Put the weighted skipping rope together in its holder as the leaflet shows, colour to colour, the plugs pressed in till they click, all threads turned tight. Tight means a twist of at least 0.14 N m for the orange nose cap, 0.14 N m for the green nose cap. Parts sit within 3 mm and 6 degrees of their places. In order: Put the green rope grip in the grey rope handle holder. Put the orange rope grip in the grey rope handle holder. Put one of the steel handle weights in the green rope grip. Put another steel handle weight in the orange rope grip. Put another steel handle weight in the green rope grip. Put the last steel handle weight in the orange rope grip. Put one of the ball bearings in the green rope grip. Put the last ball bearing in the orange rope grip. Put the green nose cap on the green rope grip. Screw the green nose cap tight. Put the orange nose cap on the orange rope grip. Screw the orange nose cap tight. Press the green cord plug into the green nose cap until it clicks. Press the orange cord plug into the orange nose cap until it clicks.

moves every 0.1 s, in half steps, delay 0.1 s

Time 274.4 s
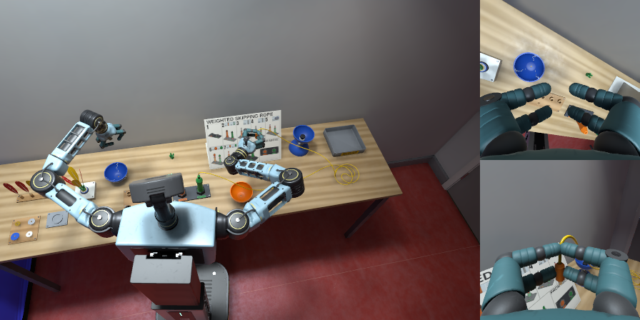C558 R534801477555493583583500445000t519495609i519507610m481511608r481488608e565774392 L362815469511596525579477557021t519518609i519481609m481481609r481518609e335771384

B491545500
B493537500
B494529500
B496520500
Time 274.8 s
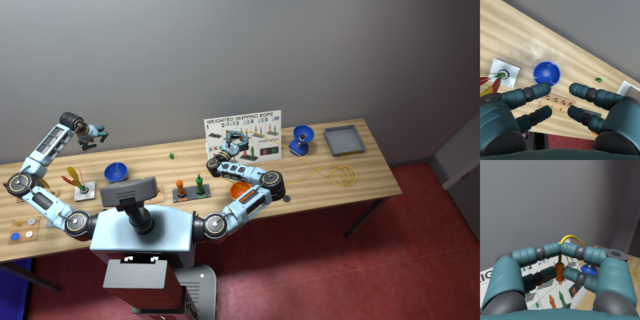C558 R516801473555493583583500445000t519495609i519507610m481511608r481488608e546774388 L344815466511596525579476557021t519518609i519481609m481481609r481518609e316771380

B498512500
hold
hold
hold
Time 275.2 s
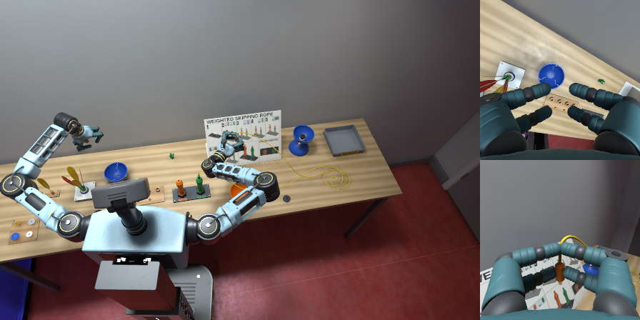C558 R512801472555494583583500445000t519495609i519507610m481511608r481488608e540774387 L341815465511596525579477557021t519518609i519481609m481481609r481518609e310771380

hold
hold
hold
hold
